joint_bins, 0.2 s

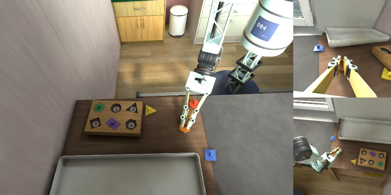R joints 0 67 117 152 61 -3, 900 140 39, 73 42 -54, 50 -87 0, 12. Torso joints 290. Base. Camera 1230 319 775, -31 -47 -83, -80 60 -4

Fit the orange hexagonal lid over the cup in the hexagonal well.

129 124 129 125 126 129 11 128 128 128 128
